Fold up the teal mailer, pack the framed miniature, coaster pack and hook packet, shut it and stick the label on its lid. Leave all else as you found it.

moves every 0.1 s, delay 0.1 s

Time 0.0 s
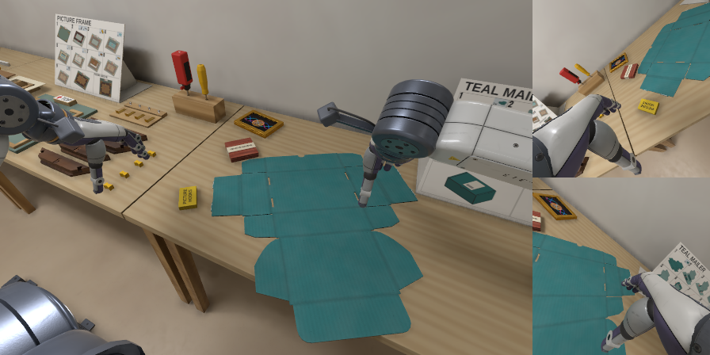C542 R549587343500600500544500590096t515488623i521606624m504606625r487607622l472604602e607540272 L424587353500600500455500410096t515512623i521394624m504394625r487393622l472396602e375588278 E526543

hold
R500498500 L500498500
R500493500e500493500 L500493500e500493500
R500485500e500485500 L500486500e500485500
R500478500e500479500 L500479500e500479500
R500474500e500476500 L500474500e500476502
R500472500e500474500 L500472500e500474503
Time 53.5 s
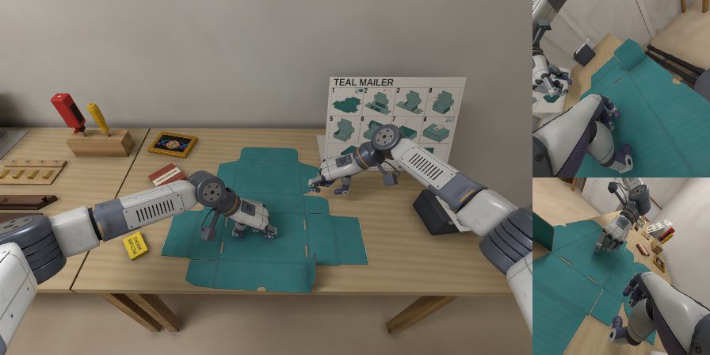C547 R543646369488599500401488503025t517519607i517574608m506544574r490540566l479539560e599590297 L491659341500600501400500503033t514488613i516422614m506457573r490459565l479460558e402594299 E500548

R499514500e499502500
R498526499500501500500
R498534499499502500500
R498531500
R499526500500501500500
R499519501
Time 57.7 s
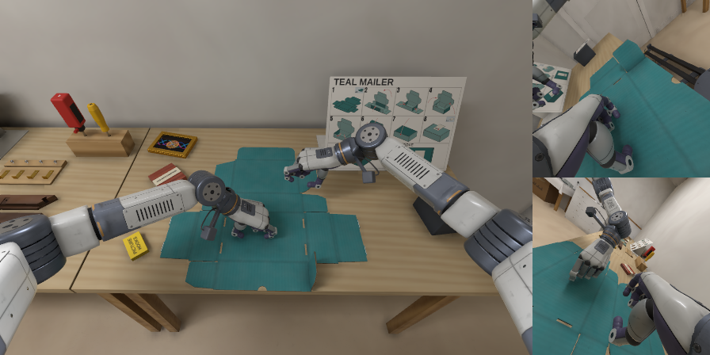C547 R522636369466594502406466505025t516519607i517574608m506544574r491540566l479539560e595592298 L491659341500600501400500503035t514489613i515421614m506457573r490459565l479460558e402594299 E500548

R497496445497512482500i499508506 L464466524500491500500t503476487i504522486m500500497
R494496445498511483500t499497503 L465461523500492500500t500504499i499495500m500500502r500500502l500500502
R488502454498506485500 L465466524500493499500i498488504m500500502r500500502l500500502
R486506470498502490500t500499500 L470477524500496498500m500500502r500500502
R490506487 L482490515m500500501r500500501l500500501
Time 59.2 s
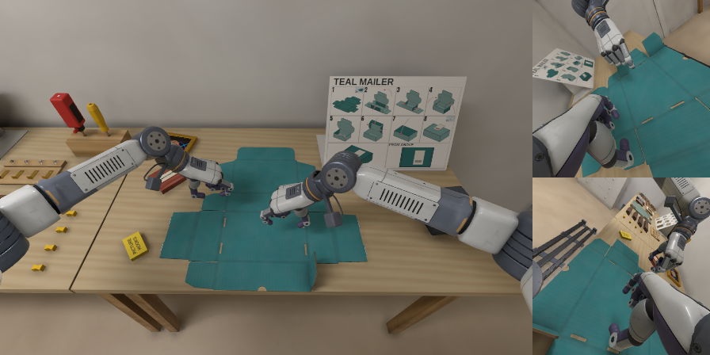C547 R508646340500600500400500507040t515509615i515584616m506544574r491540566l479539560e598591296 L459644367509600500400509498024t516481606i516426607m506457574r490459566l479460560e396586299 E500548

R494535500 L491504509501503498500
R500528499500499500500
R500520499
R499514500
R499514500 L500501501
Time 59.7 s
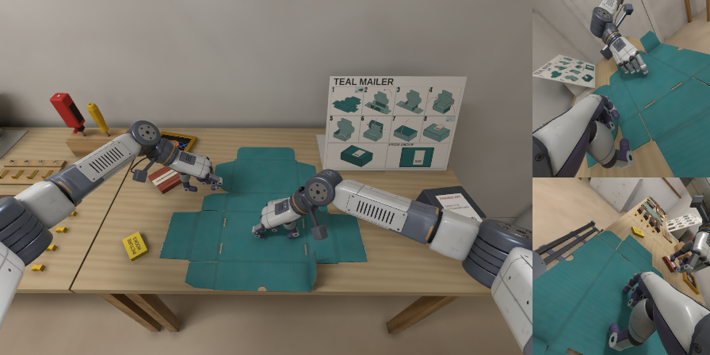C547 R505659340500600500400500502040t515509615i515584616m506544574r491540566l479539560e593596296 L454645371512599500401512502024t516481606i516426607m506457574r490459566l479460560e398586301 E500548

R500514500t500501501
R501514500
hold
Ri499501502
R501514499499500501500t499502502
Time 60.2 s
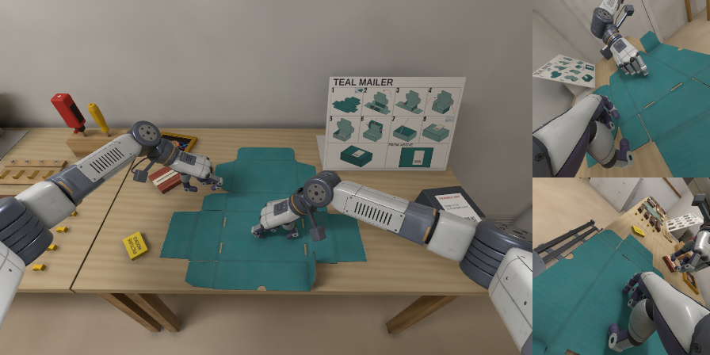C547 R504659341501600501400501502040t515508615i516584615m506544574r491540566l479539560e593596297 L455645372512599500401512502024t516481606i516426607m506457574r490459566l479460560e398586302 E500548

Ri499502502
hold
Rt499503502
hold
Rt500504502i500503502 L499503504
L499504504
Ri500504502 L499503504
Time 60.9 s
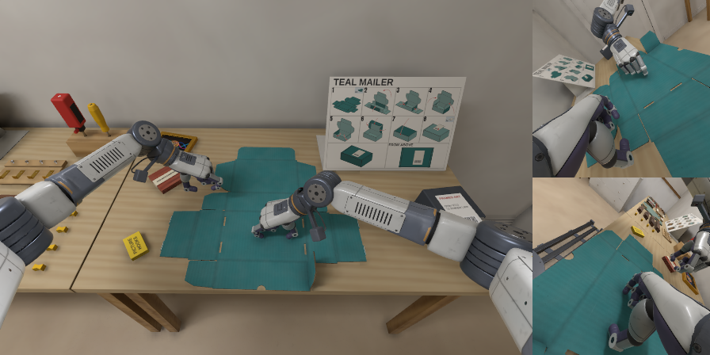C547 R504659341500600501400500503040t515508615i515583616m506544574r491540566l479539560e593597297 L454645372512599500401512502024t516481606i516426607m506457574r490459566l479460560e398586302 E500548

hold
Rt499504501
Rt499504501 L500502502
Rt499504501i499504501 L500503502
Rt499504501i499504501 L500512503
L500523504499501500500
Ri500504501 L500531504
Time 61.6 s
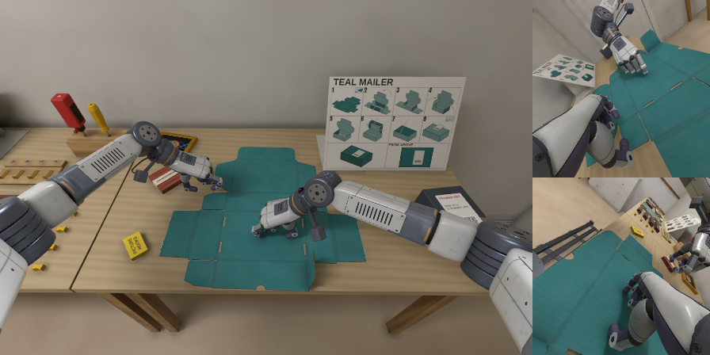C547 R504659341500600501400500503039t515509615i515584617m506544574r491540566l479539560e593597296 L454647372512599500401512502024t516481606i516426607m506457574r490459566l479460560e399587302 E500548

L500533504
L499528503
Rt500503502 L500521502
R502515499 L503513502
Ri501503501 L505507502
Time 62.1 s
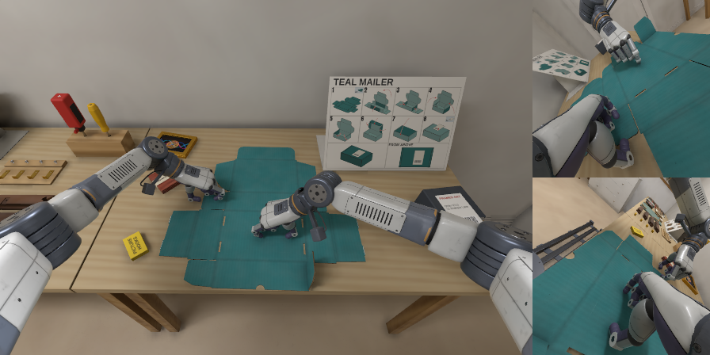C547 R504659341500600501400500503039t515510615i515585616m506544574r491540566l479539560e593597296 L454660373512599500401512503024t516481606i516426607m506457574r490459566l479460560e406592303 E500548

L508502502
L509502502e501498502
Rt500502502 L509501502
L508500501
L507496501t500497499
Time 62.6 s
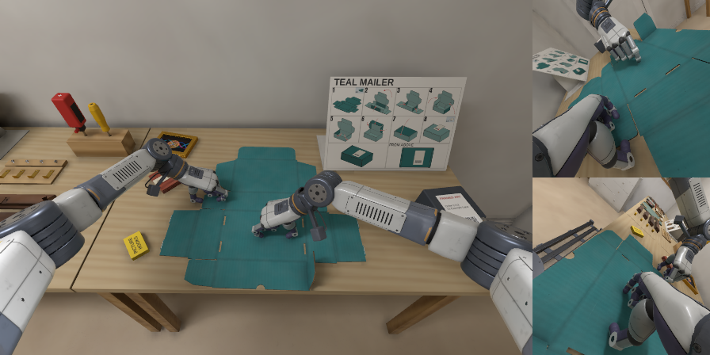C547 R505659342500600501400500503039t515510615i515585616m506544574r491540566l479539560e594596297 L456661373511599500401511503027t517483607i516426607m506457574r490459566l479460560e408592304 E500548

Ri500502501 L507492501500501498500t500495498
L509484501500501495500
L511479501499500491500t500494497
L515476501499500486500t500493497
L519476500499501482500
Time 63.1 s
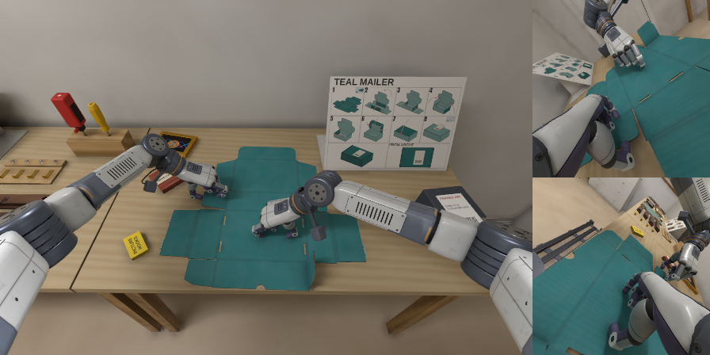C547 R505659341500600501400500503039t515509615i515584616m506544574r491540566l479539560e594596296 L458653373519598500402519502027t517483607i516426607m506457574r490459566l479460560e405591303 E500548

L524480499499501480500t501494497
Rt499503501 L528487500499501480500t501495498
L532497500498501483500
Rt499503501 L532505500498500487500t502501501
L531514500499500491500t501504502e520511502
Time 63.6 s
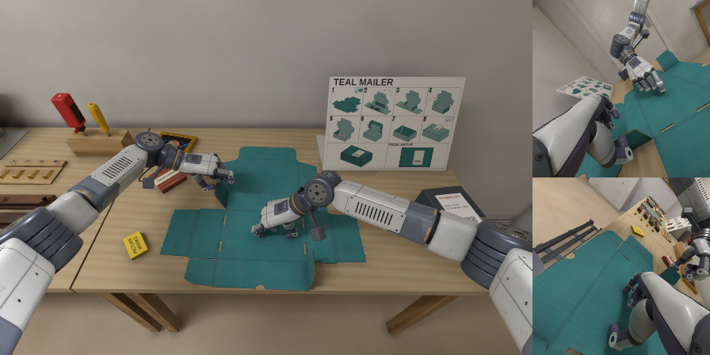C547 R505659342500600501400500503039t515510615i515585616m506544574r491540566l479539560e593597297 L468643373545589499411545503017t516474603i516426607m506457574r490459566l479460560e407594303 E500548

Ri501502502 L529516501499500493500t501505502e521509503
Ri501501502 L524517501500500494500t500504502e522507504
L520520501500500495500e524508504
L518519502500500497500t500502501e523506504
L519518502499500498500t499502501e522505504
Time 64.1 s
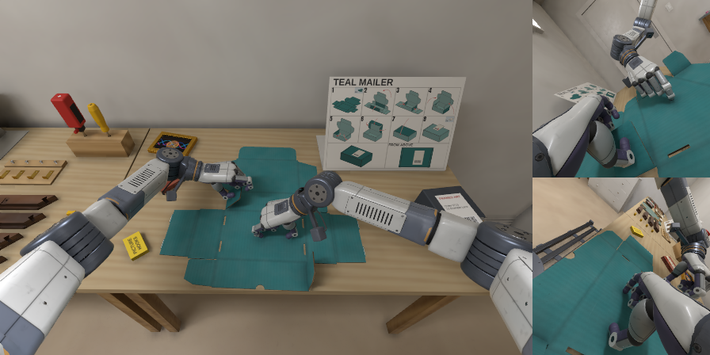C547 R504659341499600501400499503039t515510615i515585616m506544574r491540566l479539560e593597296 L482650372556583499417556503023t518480606i516426607m506457574r490459566l479460560e418599304 E500548

L513512502t499501501e515502503
Rt498504502 L505506502500500500500
L496490502500500505500
L490471502500500510500
L480458501500500514500t500499499
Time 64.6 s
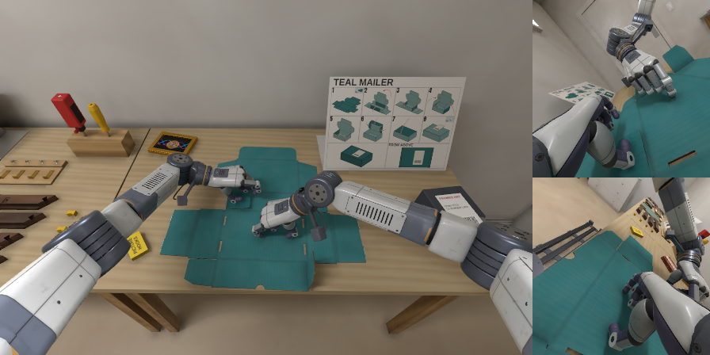C547 R504659341499600501400499503039t515509615i515584617m506544574r491540566l479539560e593597296 L487653372555584498416555503025t517482607i516426607m506457574r490459566l479460560e422600304 E500548

Ri501501501 L470461498500500516500
Rt498504501 L464471489500500516500e453474492
L467485473500500514500e451480481
L470496459500500511500e450486472
L473502451499500510500
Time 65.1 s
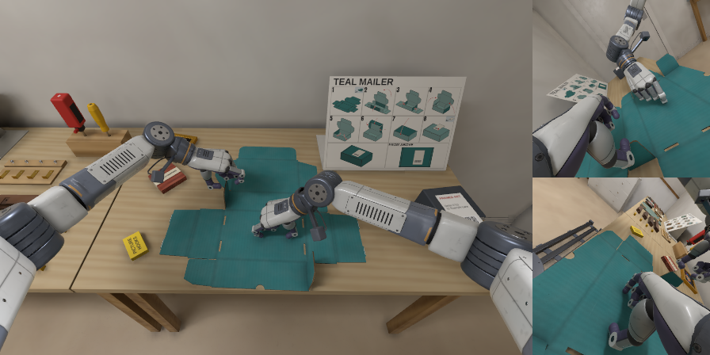C547 R504659341500600501400500503039t515510615i515585617m506544574r491540566l479539560e593597296 L470636364529596500404529503024t517481606i516426607m506457574r490459566l479460560e393588297 E500548

L474503449499500509500
L476504448499501509500
Rt497504501 L477507448500501508500
L480511449500500506500
Ri500501500 L484518450499500503500e475488466
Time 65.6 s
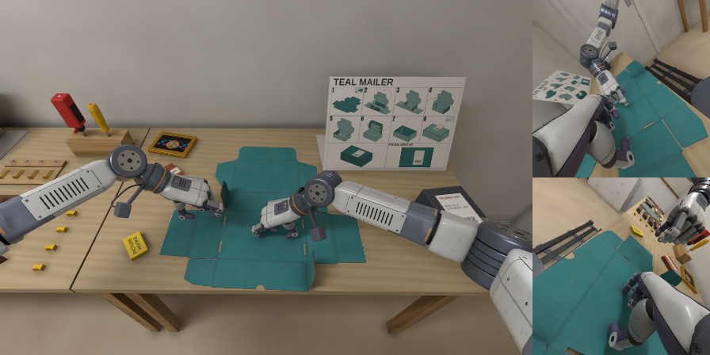C547 R505659341500600501400500503039t515510615i515585617m506544574r491540566l479539560e593597296 L457638338514599501401514503024t517481606i516426607m506457574r490459566l479460560e374582279 E500548

L488524450
L492521460
Ri501500501 L496512480
hold
Ri501499502
